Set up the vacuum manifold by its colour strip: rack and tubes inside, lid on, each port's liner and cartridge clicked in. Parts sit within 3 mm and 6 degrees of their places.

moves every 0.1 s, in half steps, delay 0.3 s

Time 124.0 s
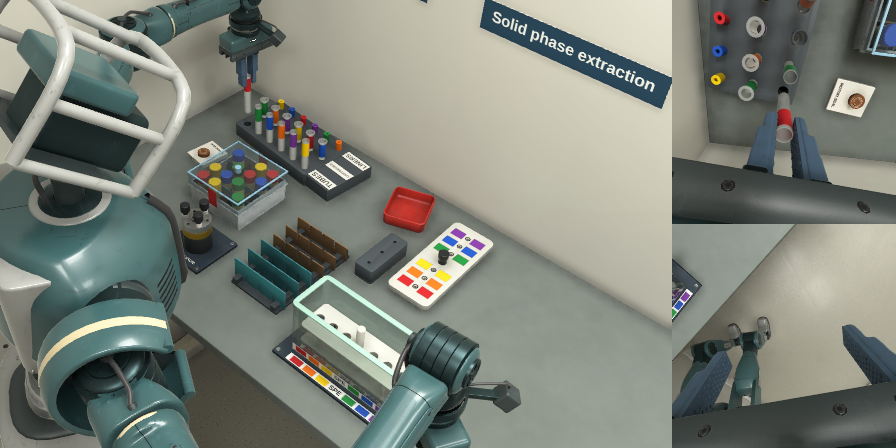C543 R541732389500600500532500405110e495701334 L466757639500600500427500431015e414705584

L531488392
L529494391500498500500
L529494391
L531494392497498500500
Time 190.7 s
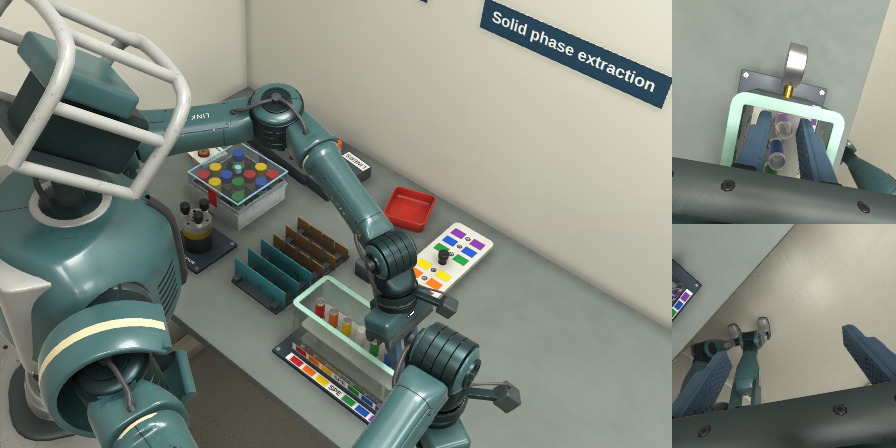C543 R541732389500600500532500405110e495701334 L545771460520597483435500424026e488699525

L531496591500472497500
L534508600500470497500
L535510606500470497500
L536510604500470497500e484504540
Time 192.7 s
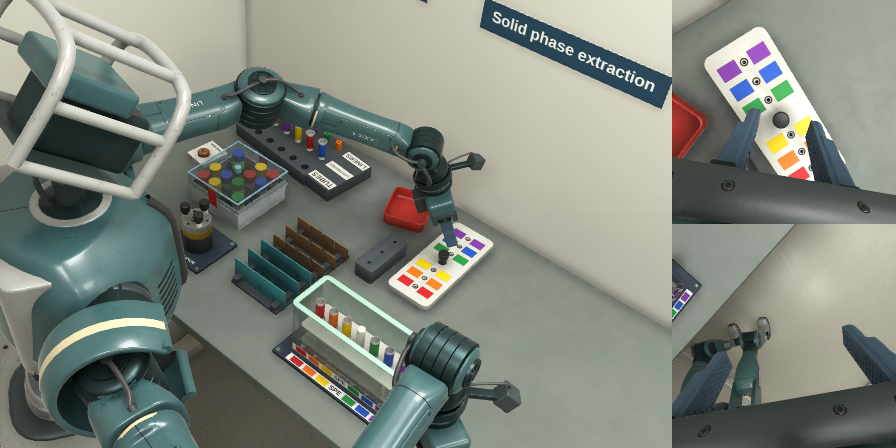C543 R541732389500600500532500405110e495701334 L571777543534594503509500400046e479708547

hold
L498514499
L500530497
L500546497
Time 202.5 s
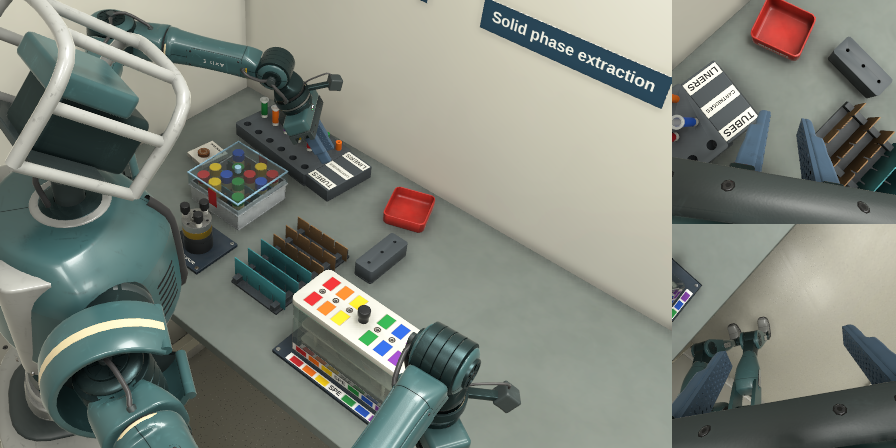C543 R541732389500600500532500405110e495701334 L510760580547588501491506401028e411704584

L482508600499462494500e492498497
L482508600499462494500
L483506603499462494500
L480508604498462496500
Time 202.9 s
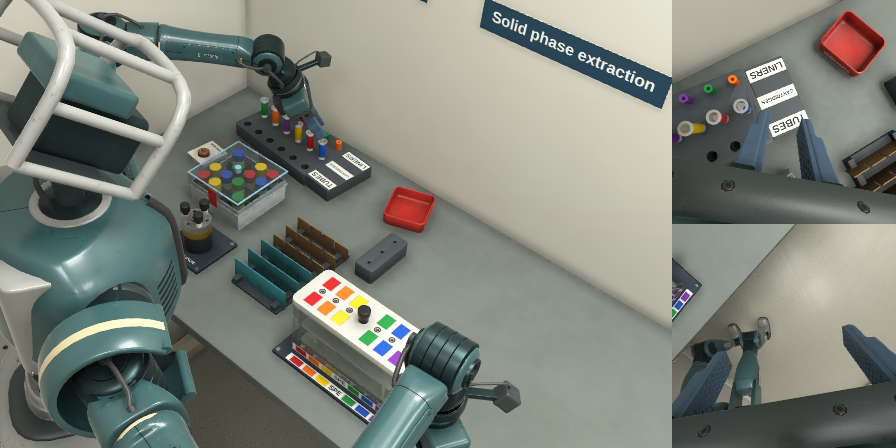C543 R541731389500600500532500405110e495701334 L506762602548587513519505402028e406705583

L483508596498462496500
L484508587500462497500
L486510574501464496500
L487514562499466494500
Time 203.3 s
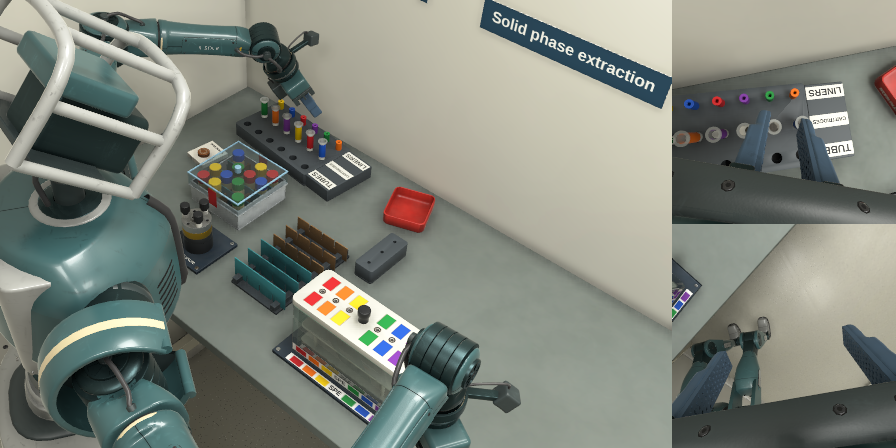C543 R541732389500600500532500405110e495701334 L502763623546585525545502411028e407705584

L489528553498474496500
L490556552500486500500
L493572544e537514500
L496564527e528512498
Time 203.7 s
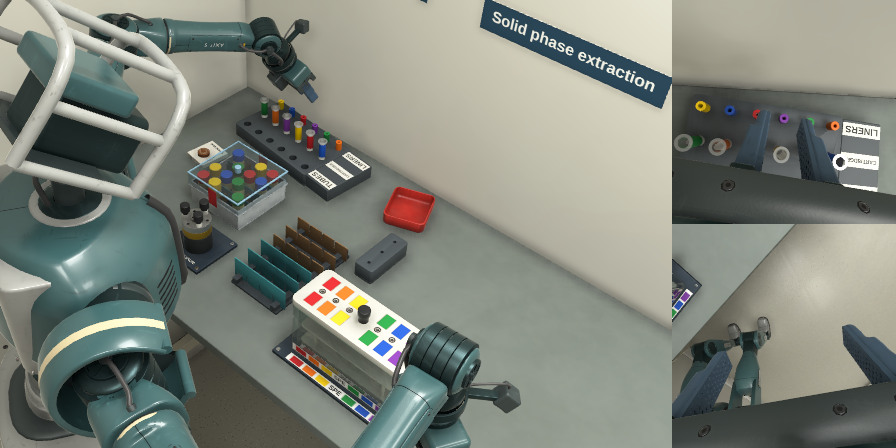C543 R541732389500600500532500405110e495701334 L499766638541584536566500425028e411706584

L499540509
L500518500
hold
L500500500
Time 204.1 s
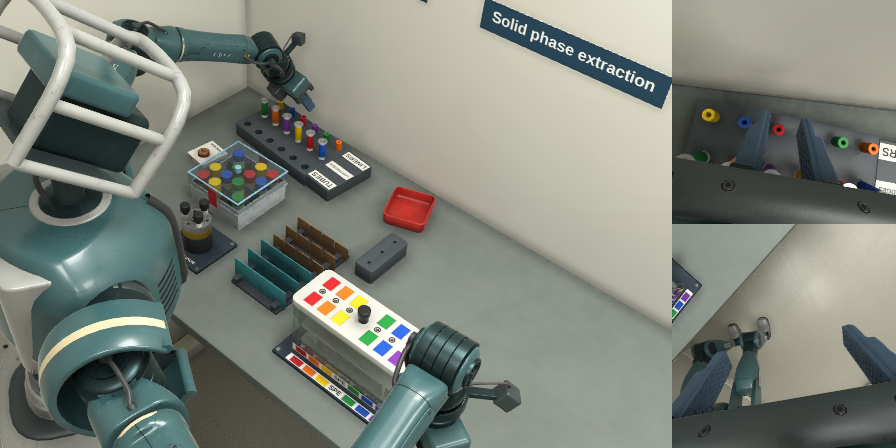C543 R541732389500600500532500405110e495701334 L497779646539584538569500428028e418708584

hold
L500502500
L500510500
L500522500
L500532500
L500536500
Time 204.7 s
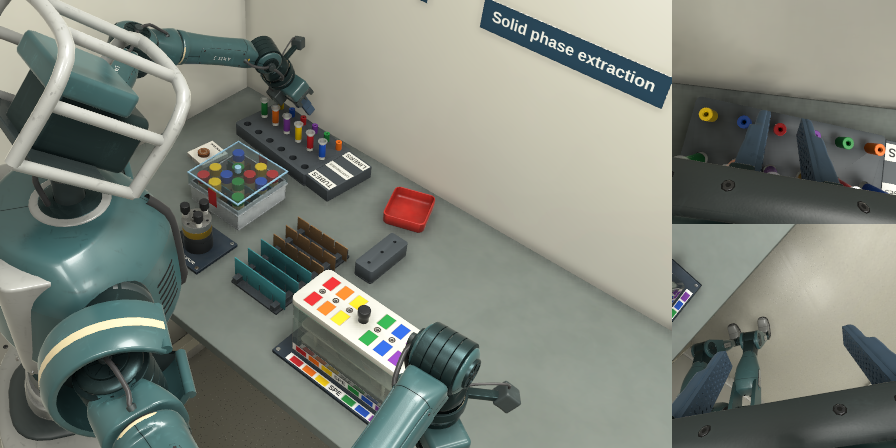C543 R541732389500600500532500405110e495701334 L497780646539584538569500428028e418709584

L500530500
L500520500
L500510500
hold
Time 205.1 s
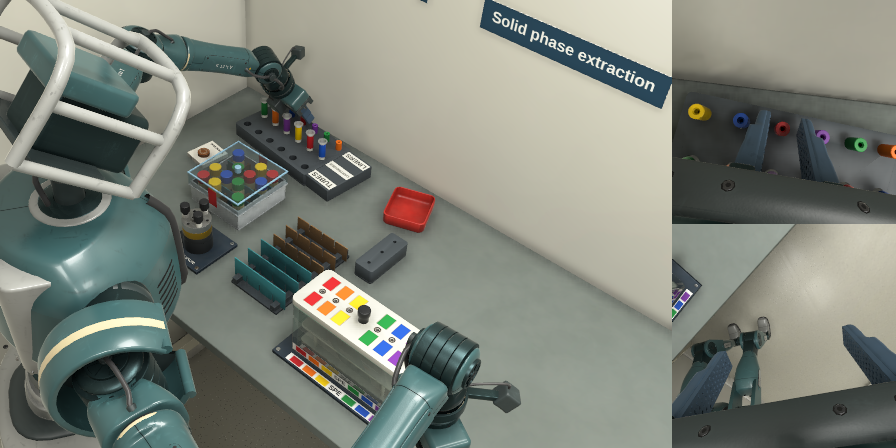C543 R541732389500600500532500405110e495701334 L497787646539584538569501427028e420711583

hold
L500498500498500499472
hold
hold
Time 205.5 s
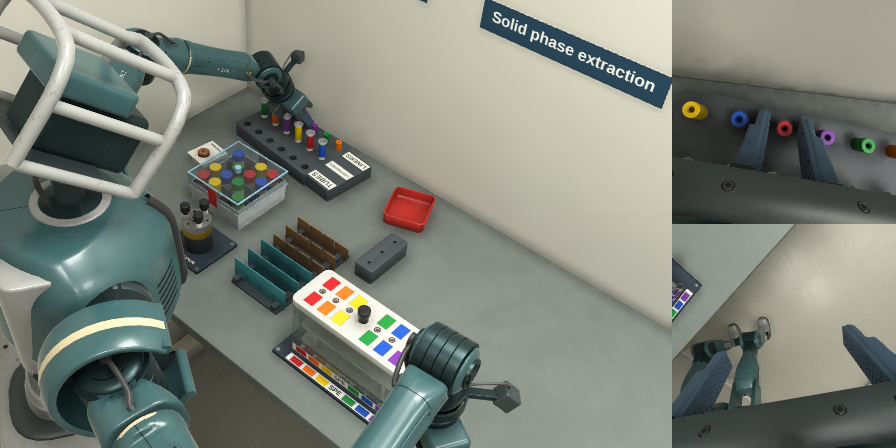C543 R541732389500600500532500405110e495701334 L497789646539584538569501427028e421712583

hold
hold
hold
L500494500
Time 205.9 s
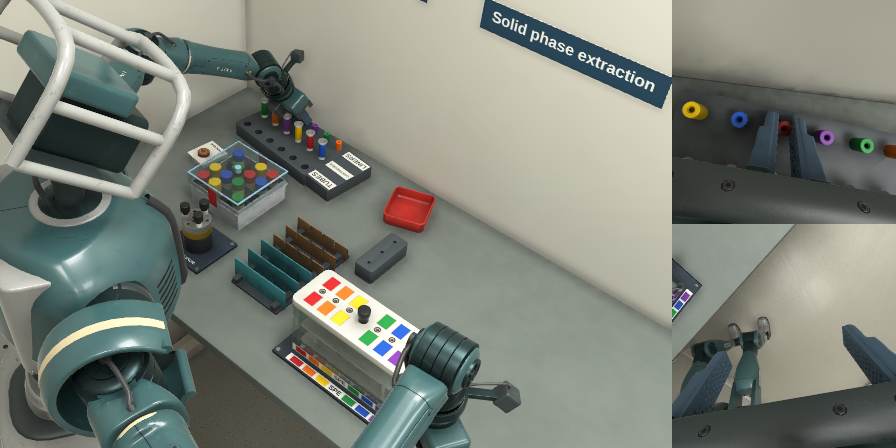C543 R541732389500600500532500405110e495701334 L497788646540584537569500428013e421712583

L500480500
L500456500
L500424500
L501402491
L503400468
L506416447502506501500
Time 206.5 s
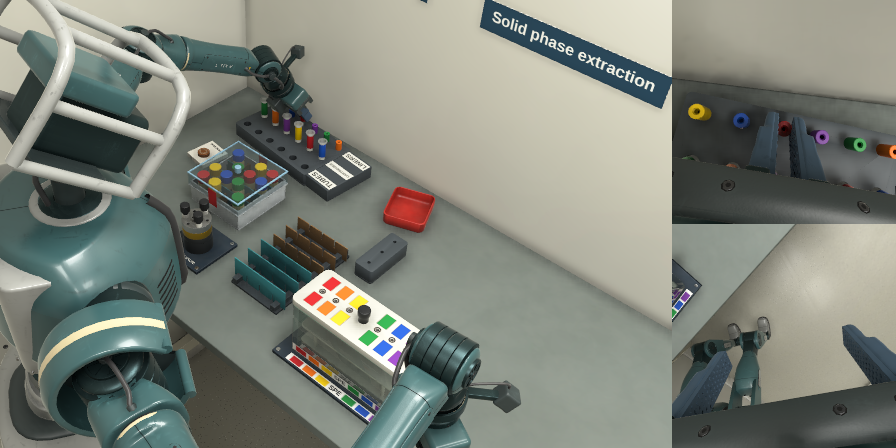C543 R541732389500600500532500405110e495701334 L497784646540584537569500427013e420711583

L508444437502520501500
L511470427500530500500
L514486409500534500500
L516488391500534500500
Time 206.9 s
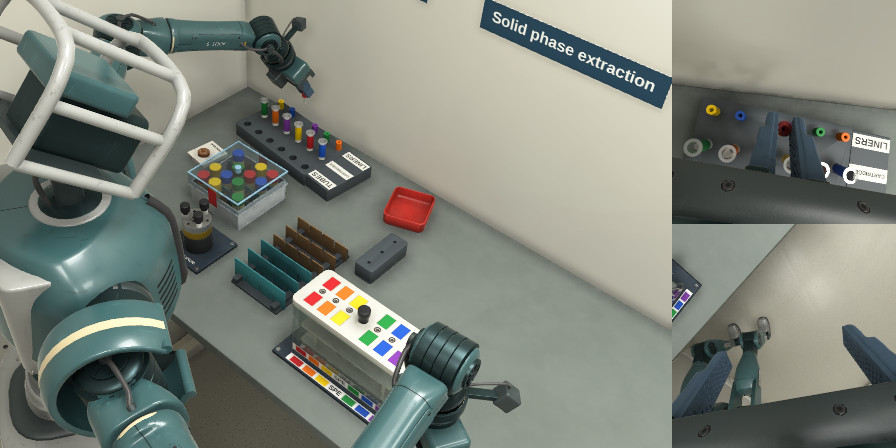C543 R541732388500600500532500405110e495701334 L498763638540584536567500425013e410705584

L517490384500532500500
L515490383498532499500
L513492386497532500500
L514492384499534502500
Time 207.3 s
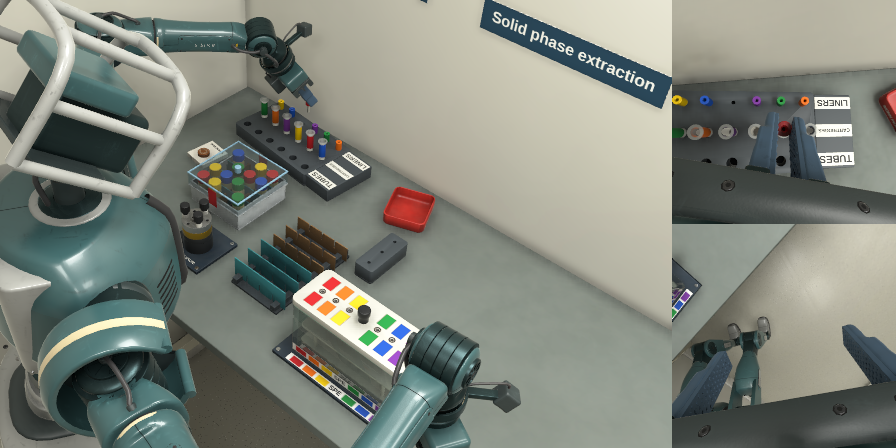C543 R541732389500600500532500405110e495701334 L502759618548584526547501412013e403705583

L515492383500534500500
Re499500502 L515490383500532500500e509490501
L514490384500532500500
L515490386500532500500
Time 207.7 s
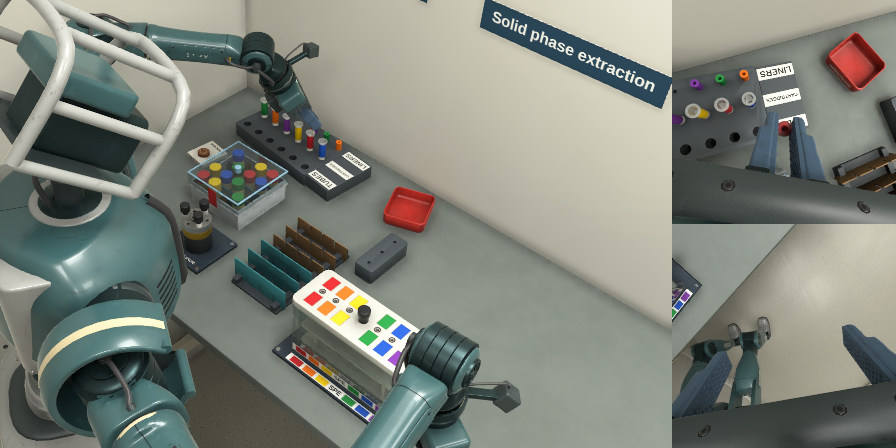C543 R541732389500600500532500405110e495701334 L505758594553584514525500403013e401706583

L513492382497532500500
L514492384497532500500
L511492385500532500500e544486500
L512490383500534500500e549482500
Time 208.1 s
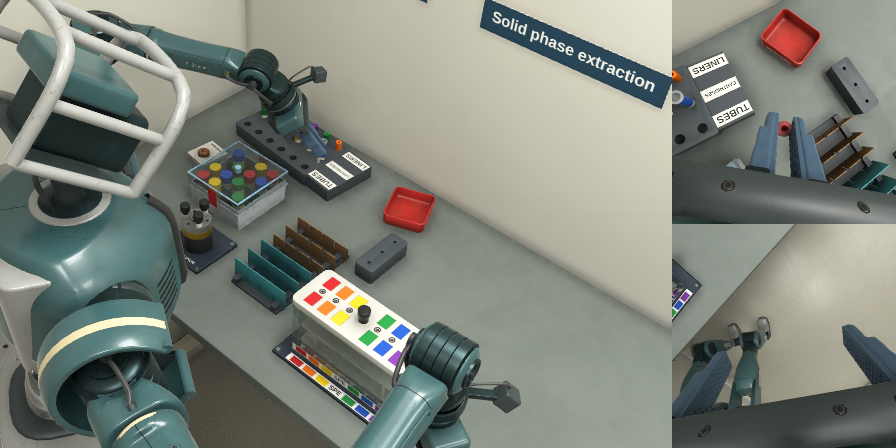C543 R541732389500600500532500405110e495701334 L508755569554584502502501400013e406704583

L514488384500532500500e561482497
L512490383499532502500e564484497
L511492382498532499500e571484490
L511490385498532499500e575484485
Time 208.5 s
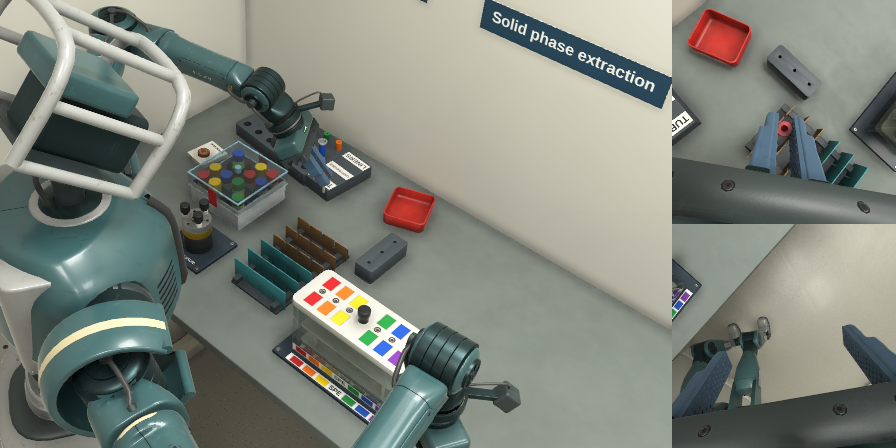C543 R541732389500600500532500405110e495701334 L511754548554584490481501402013e413702584

L511488385500532500500e580482481
L510490389500534500500e582486475
L508494400498534499500e569488476
L501496405498530499500
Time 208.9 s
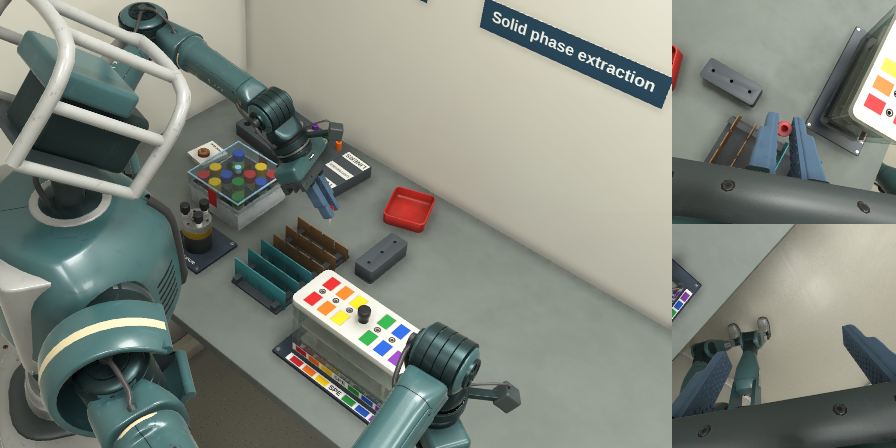C543 R541732389500600500532500405110e495701334 L514752523550584478459500409013e428698582

L490502411500520500500
L479506419
L477510442
L480510466497500500500
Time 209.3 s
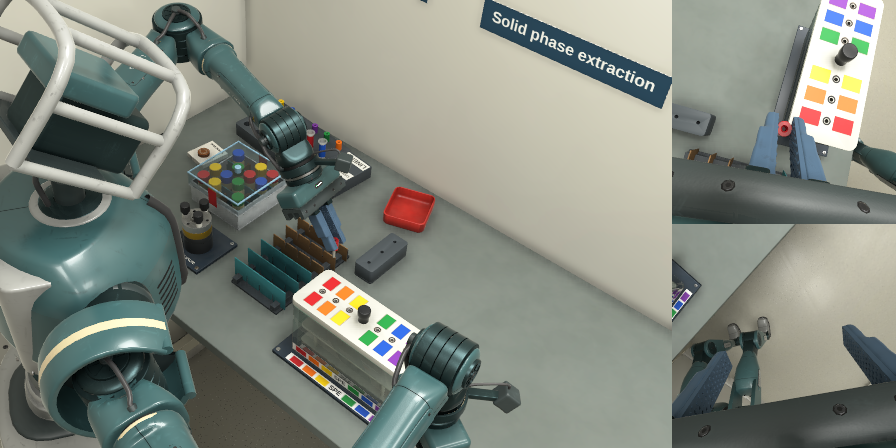C543 R541732389500600500532500405110e495701334 L515750499543584466437500422013e447695575

L488506486
hold
hold
L503506502
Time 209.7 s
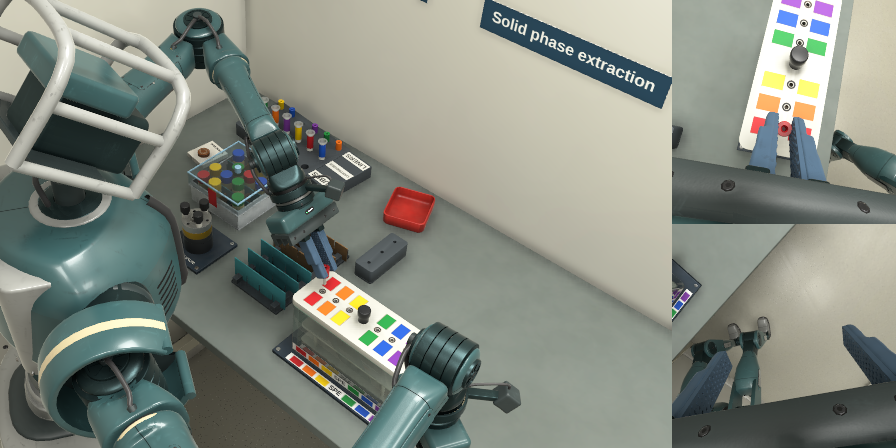C543 R541732389500600500532500405110e495701334 L511752488542584465436500423013e452695572

L503514502502500501500
L503520502
L502522501
L500522500e503506500
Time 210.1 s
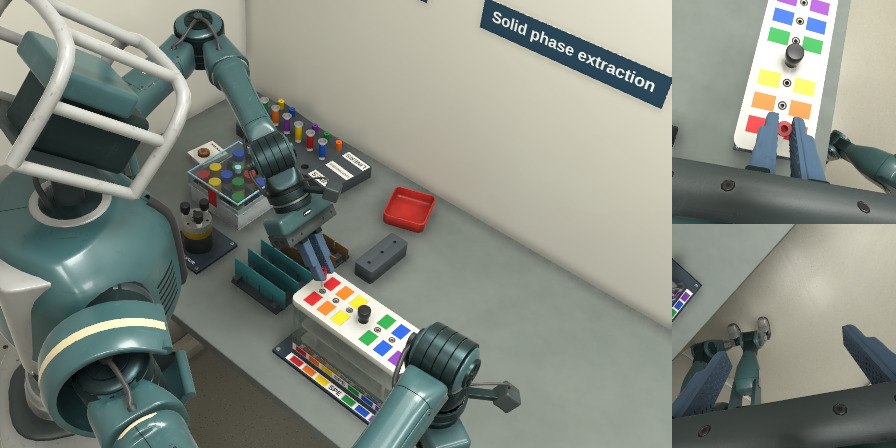C543 R541732389500600500532500405110e495701334 L511752488542584465436500423013e452695572

L500522500e504502498
L502522501
L500524500
L500522500
